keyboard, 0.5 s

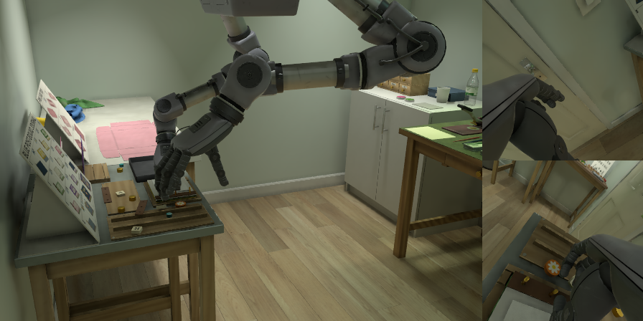R -204 555 1310, 0 100 0, 18 0 -98, 14, tips 15 26 109, 23 67 110, 5 43 74, -11 40 66, -27 38 59. L -88 329 795, 0 100 0, 94 0 35, 96, tips 15 12 123, 26 -105 124, 5 -106 125, -16 -106 122, -40 -102 103. Base. Camera 595, 0 33 94, 100 0 0

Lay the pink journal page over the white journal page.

R> z82 thumb 0 -38 13 index 3 36 13 middle 0 58 51
